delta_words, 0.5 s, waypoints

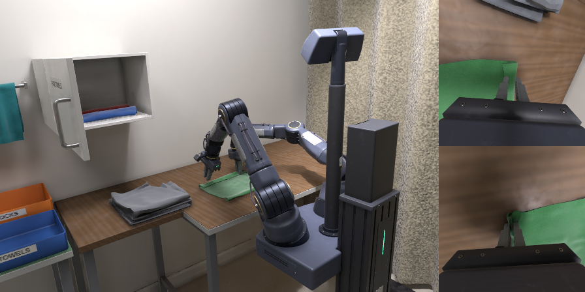R 71 647 1691, 5 100 -8, 57 -9 -82, 8. L -93 603 1532, -23 93 30, -54 -38 75, 15. Base. Camera 665, -2 28 96, 100 6 0

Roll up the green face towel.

R down 2 tipaway 0 close 1 L left 8 down 2 away 20 tipnear 15 tipright 11 open 8 B500500500
